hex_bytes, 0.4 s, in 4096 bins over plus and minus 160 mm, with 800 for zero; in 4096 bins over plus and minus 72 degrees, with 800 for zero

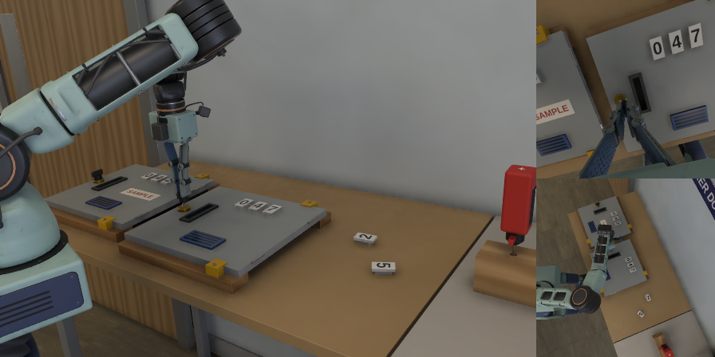R -234 431 1153, 0 100 0, 78 0 -63, 7. Base. Camera 533, -3 34 94, 100 7 0

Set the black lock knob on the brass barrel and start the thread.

83977B84F800800800FFF800800800
